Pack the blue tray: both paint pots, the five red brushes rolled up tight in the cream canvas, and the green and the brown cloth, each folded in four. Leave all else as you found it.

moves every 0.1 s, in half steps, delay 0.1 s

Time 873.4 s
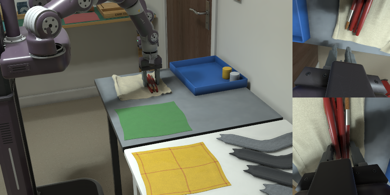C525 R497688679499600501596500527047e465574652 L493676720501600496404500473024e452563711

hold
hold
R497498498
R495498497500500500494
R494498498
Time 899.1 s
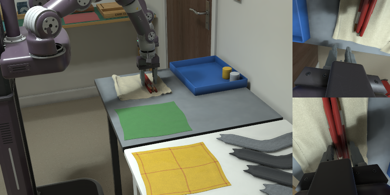C525 R495685678500600502596499526045e463569652 L493676720501600496404500473024e452563711

R497482498
hold
hold
R502496497500498500497
R507492493502498501495 L498498496
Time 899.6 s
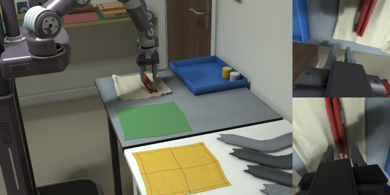C525 R494682678500600502596499526045e463567652 L493676720501600496404500473024e452563711

R512486489 L500498493
R518484483501500503497 L504498491502498501503
R525484480501500503500 L509500487
R532488480502500501497 L510502480
R536492481 L515502474
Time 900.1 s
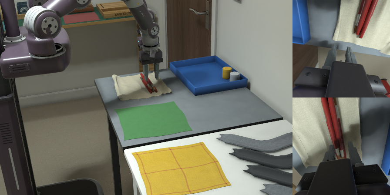C525 R499679675499600503596501527034e466566648 L495677718501600497404500473027e453564709

R536496481500500500497 L517502470
R538498482 L520502470
R537500484 L518504469
R535502482 L518506469
R533504486501500498497 L519506467
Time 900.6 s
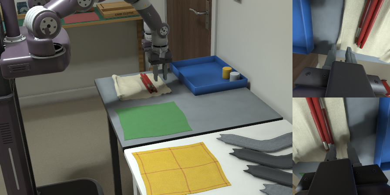C525 R509679670498600503596501527031e470570644 L500678711500600497404499473027e455568704

R527506489 L518508469
R520508491 L516508472
R513506494 L510508480
R509504497 L505504489
L502500494
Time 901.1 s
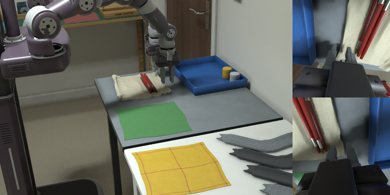C525 R515681668498600503596501527028e472574642 L504681704500600497404500473027e457572701

L499498497
hold
hold
R498498499
hold
hold
L497498501
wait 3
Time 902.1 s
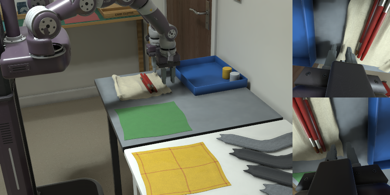C525 R516681668499600503596500527028e473574642 L504681704501600497404500473027e457572700

R498500499 L498500499
R498502499 L498502499
R497506498 L498506499
R497510498500500500497 L497510501
R496514499 L497514501
R496516499 L498516499501500498497
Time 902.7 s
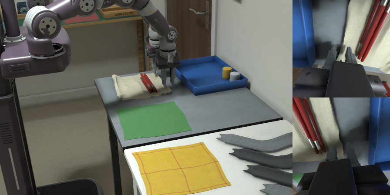C525 R516683668499600503596501527025e473576642 L504683704501600497404500473027e457574701

R496516499 L498516499
R498514499 L497516498
R498514499 L498514499500502500500
R497512498 L498512499
R496508499 L497508501
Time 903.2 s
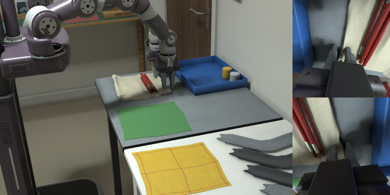C525 R515688667499600503596501527025e473580642 L504688704501600497404500473024e458578700

R497504501 L497504501
hold
hold
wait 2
R498500499 L498500499
R497500498500500500494 L497500498500500500496
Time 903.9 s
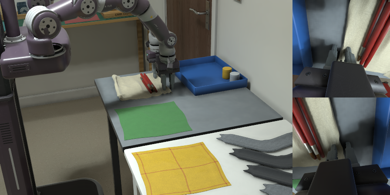C525 R515689668499600503596500527025e473581642 L504688704501600497404500473024e458578701

R495500497 L495500497
R494500498500500500490 L494500498500500500496
R494500498 L494500498
R492500497500500500486 L494500498500500500496
L492500497
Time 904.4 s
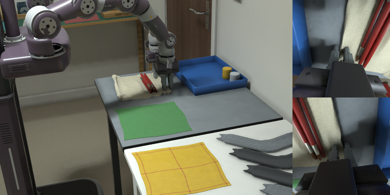C525 R514689667499600503596501527011e473580642 L503688704501600497404500473012e458578700

R494500498500500500497 L492500497500500500497
R492500497 L494500498
R492500497500500500497 L494500498498500499497
R492500497 L494500498
R494500498 L492502497500500500500
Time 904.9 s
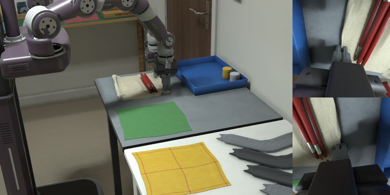C525 R513689667499600503596500527002e473579642 L502688703501600497404500474004e457577700

R494500498 L494500498500500500495
R494500498 L494500498
hold
hold
R498498499
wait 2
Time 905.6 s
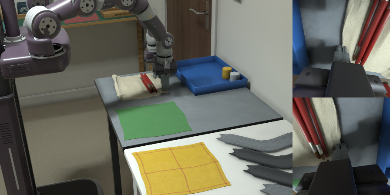C525 R512689667498600503596501527002e473578643 L501688703501600497404500474002e457576700

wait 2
R498496499 L497498498
R498494499 L496496499
R498490499501502498500 L496490499
R497486498 L496486499500498500500
R492482497 L495484497
R491482496501500498500 L492482497501498498500
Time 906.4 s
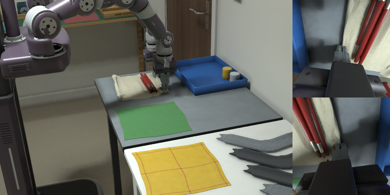C525 R512686666499600504596500526002e472576642 L501686703501600497404500473002e457574700

R491482496499500497500 L491482496
R491482496499500497500 L488484497501500498500
R488482497501500496500 L491484496502500497500
R488484497 L488486497
R486486496501500498500 L486488496502500497500
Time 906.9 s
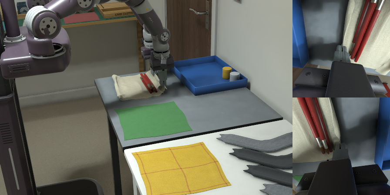C525 R509682666502600504596497526002e470569642 L498683702503600498404503472002e455569699

R486488496502500497500 L488488497501500496500
R483488496501500496500 L486490496501500496500
R483490496501500496500 L485490497501500496500
R482492495501500496500 L483492496501502496500
R483494494501500496500 L484494495501500496500
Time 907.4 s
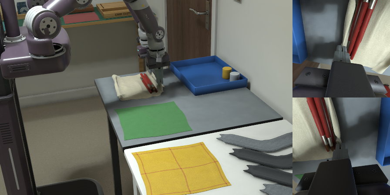C525 R506680665506600505596493526002e468564642 L495680701507600499404507473002e453564699

R484494495502500494500 L484496495503500495500
R482496495 L484498495503500495500
R482500495502500494500 L486498496502500494500
R482502495502500494500 L486500496502500494500
R483504494502500494500 L483502496502500494500
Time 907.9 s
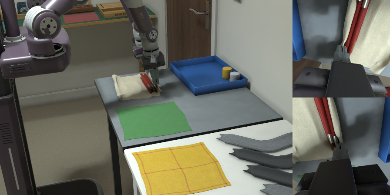C525 R501680664511599506596488526002e466561642 L491680700512599500404512473002e452561697

R484504495502500494500 L486502496502500494500
R486506496502500494500 L488502497502500494500
R488506497502500494500 L491502496502500494500
R491504496 L494502498
R492502497501500498500
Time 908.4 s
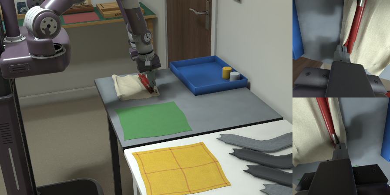C525 R498681663515599508595483526002e465561643 L489681700517598502405517473002e451560696

R496500499501500498500 L497500501501500498500
hold
hold
hold
hold
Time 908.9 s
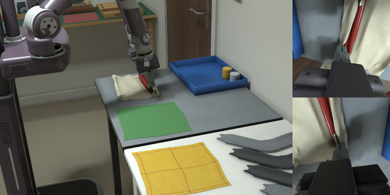C525 R498682663516598508595482526002e464561643 L489681700518598502405518473002e451561696

hold
R498498499499500502500 L497498498499500502500
R497498498498500503506 L496498499499500504510
R495498497497500508500 L494500498497500508507
R494498498498500511508 L491500499497500512508
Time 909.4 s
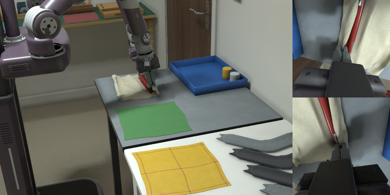C525 R498682663513599507595485526006e465561643 L488681700515599501405514473008e451561697

R492498497496500514500 L492498497496502514500
R491498496495498516505 L489498498495502516505
R488498497495498518500 L486498496494500517500
R487498498495500518504 L486498496495500518504
R488498497496500517500 L484498495496500517500
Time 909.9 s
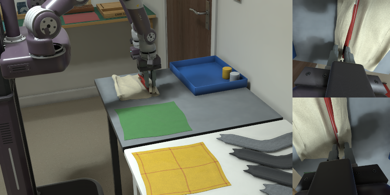C525 R496681662499600503596501527023e467563643 L486681699500600496404499473023e452562698

R486498496496500517500 L484498495496500517500
R488498497497500512500 L484498495497500512500
R489498495 L485498497498500506500
R491498496498500503500 L485498497498500503500
R489498498498500503503 L484498495498500503503
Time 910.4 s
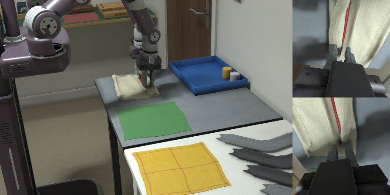C525 R493681661490599500596510527023e468564642 L483681698491599494404490473023e453563698

R489498498 L484500495
R491500496501500503500 L484500495501500503500
R491498496501500503500 L483498496499500504500
R489498495499500504500 L486498496
R488500497 L486500496499500502500
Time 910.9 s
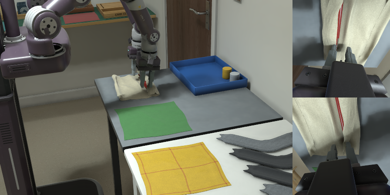C525 R491681661487599500595513527026e468564642 L479681697488599493404487474026e453563698

R488502497 L486500496
R489502498 L488502497
R491502496 L489502498
R492502497 L491502499
L494500498
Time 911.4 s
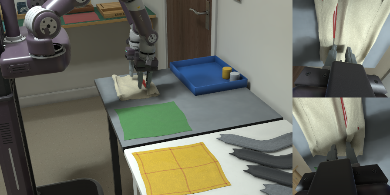C525 R488682660486599499595514527026e467564643 L476682696488599493405486474026e452563698

hold
R498498499
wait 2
R498496499 L498496499
R498492499 L499492497
R499484497 L502486497
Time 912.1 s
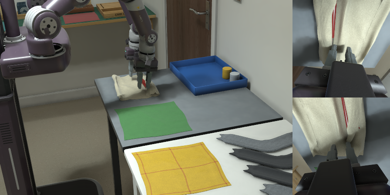C525 R488682660486599500595513527026e467563643 L476682696488599493405486474026e452562697

R502480494499502502500 L505482496
R504482491 L512482493
R506484487 L518484490
R507488486 L523490491
R508492484 L524494489
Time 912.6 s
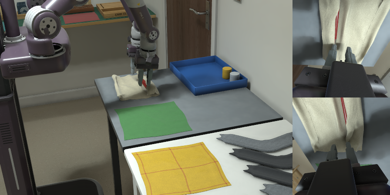C525 R490678657485599499596514526026e467560640 L480678694488599493404486474026e452561696

R508494484 L525498488
R508494484 L527498489
R507496486 L527500489500500500500
R507496486 L524502489
R506496487 L522504493
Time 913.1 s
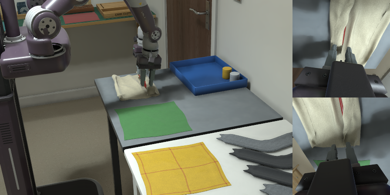C525 R492677654485599499595514526026e469560638 L487678692487599493405486474026e454565694

R504498491 L519506496500500500500
R502498494 L512506496
R502498497 L507504497
L504500498
hold
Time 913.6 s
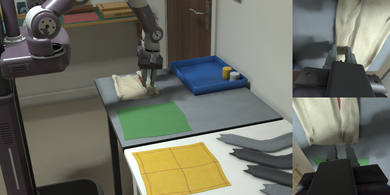C525 R494677652485599499595514526026e469560636 L491680691487599493405486474026e455568694

hold
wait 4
L499500502
L501502506
L503502507
L503502507
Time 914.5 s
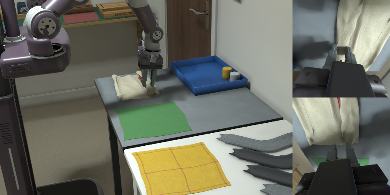C525 R494677652485599499595514526026e469560636 L491680692487599493405486474026e456569694

L501504506
L499508504
L497510501
L497510501
L496510499
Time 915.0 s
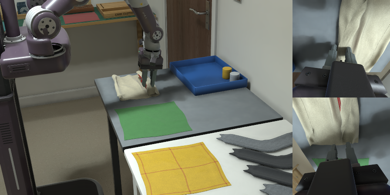C525 R494677652485599499595514526026e469560636 L492683692487599493405486474026e456571695

L496508499
L494504498
L498498499
L500498500
hold
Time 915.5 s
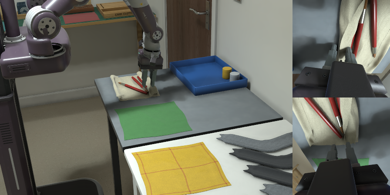C525 R494677652485599499595514526026e469560636 L492684692487599493405486474026e456571695

hold
hold
hold
hold
hold
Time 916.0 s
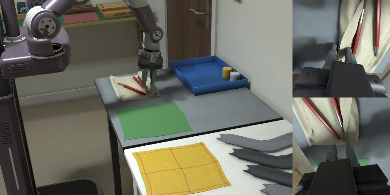C525 R494677652485599499595514526026e469560636 L491684692487599493405486474026e456572695

hold
hold
hold
hold
hold
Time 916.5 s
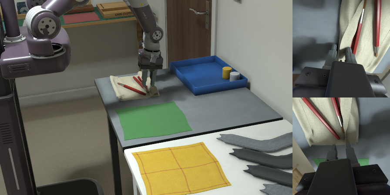C525 R494677652485599499595514526026e469560636 L491684692487599493405486474026e456572695

hold
hold
hold
hold
hold
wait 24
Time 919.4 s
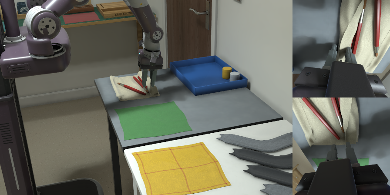C525 R494677652485599499595514526026e469560636 L491684692487599493405486474026e456572695

hold
hold
hold
hold
hold
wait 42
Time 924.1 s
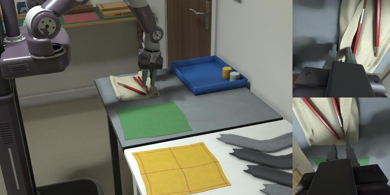C525 R494677652485599499595514526026e469560636 L491684692487599493405486474026e456572695

hold
hold
hold
hold
hold
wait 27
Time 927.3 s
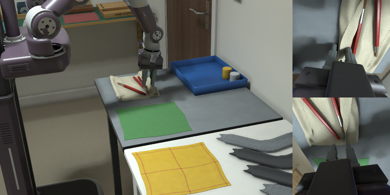C525 R494677652485599499595514526026e469560636 L491684692487599493405486474026e456572695

hold
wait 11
L500498500501500498500
R499498502501500498500 L500494500
R499496504502500497500 L500484500501500496500
R497496508501500496500 L500478500
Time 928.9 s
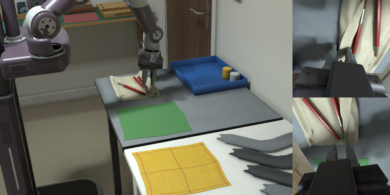C525 R494677653486599500596513526026e469560637 L492683693489599493404487473026e456570695

R498496511502500494500 L496476502502500494500
R498496513503498492500 L491478506502500494500
R498496513503498492500 L486482510501500491500
R497496515503500492500 L481486514501500491500
R498496518503500492500 L477488516503500492500
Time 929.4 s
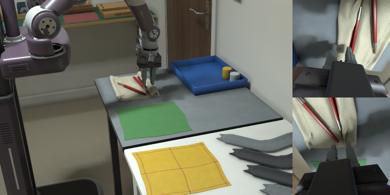C525 R494676656492600501596507527026e467558638 L490678695495600494404494473026e453563696

R499496521503500492500 L476490515503500492500
R498498518503500492500 L479492515502500494500
R498498513502500494500 L481492514502500494500
R499498509501500496500 L486494510
R498498506502500497500 L490496505501500498500
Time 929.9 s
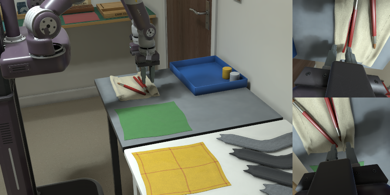C525 R494676660498600503596501527026e465557641 L485676698501600496404500473026e450558698

hold
hold
hold
R500498500 L499498502501500498497
R501500498 L497500505
R501502498 L496502509500500500494
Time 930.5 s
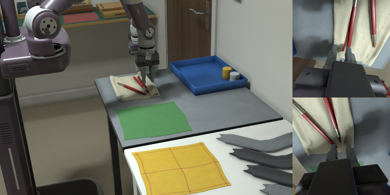C525 R494676661499600504596500527026e465557641 L484676699502600497404501473023e450557698

R501504496 L497504515502500501490
R501506496 L499504521
R503506495498502499500 L496506524502500501495
R503506495 L496506524
R502504497 L496506524503500499493
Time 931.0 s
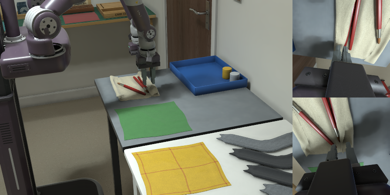C525 R495678660499600503596500526026e466559641 L484678704501600497404500474007e450559701

R502506497 L497506522
R502506497 L496506521
R502510497 L496510517
R499514497 L498516513
R499516497 L499520509
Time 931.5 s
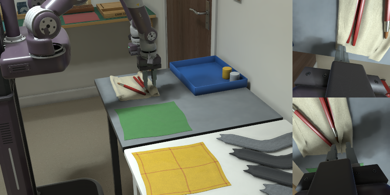C525 R496681659499600503596500526026e467561641 L483681709501600498404500473000e451561704

R498516499 L498520506
R498516499 L498520503
R498514499 L498518503
R498508499 L499512502
R498504499 L499506502
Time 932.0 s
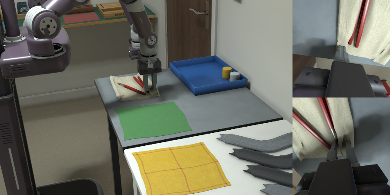C525 R496685659499600503596500526026e468565641 L484686711501600498404500473000e452566705

hold
R498500499 L498502499
hold
hold
hold
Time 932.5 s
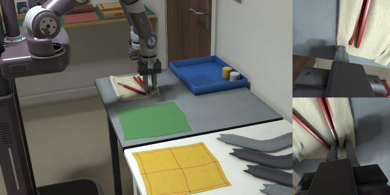C525 R496685659499600503596500526026e468565641 L484687711501600498404500473000e452566706

R498498499500500500494
hold
R497498501500500500493
hold
R498498499500500500495
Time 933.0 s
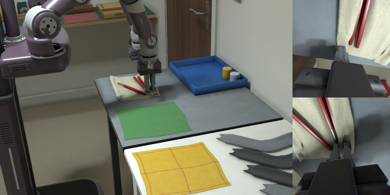C525 R495685659499600503596500526013e468565641 L484687711501600498404500473000e452566706

R497498498
R497498498500500500497
hold
R498500499500500500506
hold
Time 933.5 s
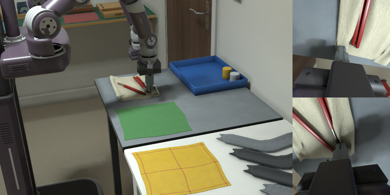C525 R495685659499600503596500526006e468565641 L484687711501600498404500473000e452566706

hold
hold
R498498499500500500495
hold
hold
hold
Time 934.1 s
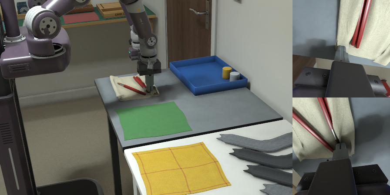C525 R495685659499600503596500526001e468565641 L484687711501600498404500473000e452566706

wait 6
R500496500
R500492500 L498500499
R502486501
R503484502501498498500 L498502499
R506482502 L498502499502498501500
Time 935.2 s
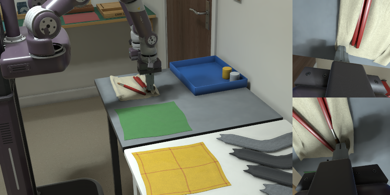C525 R496683659499600503596500527001e468564641 L484687711501600498404500473000e453567706

R509482501
R514484504 L498500499500500500500
R517486504
R518490505 L497500501
R518492505 L497500501
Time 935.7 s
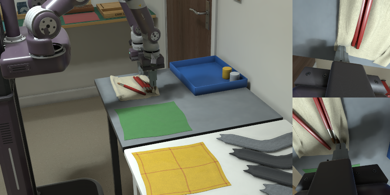C525 R500680660499600503596500527001e468562640 L483687711500600499404500473000e453567705

R520496506
R520498506 L498500499
R520502506
R518506505
R517506504
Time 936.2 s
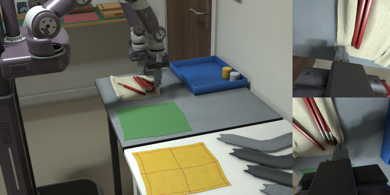C525 R505680662499600503596500527001e470566640 L483688711501600499404500473000e453567705

R515504503 L498500499
R511504502
R506502502
hold
hold
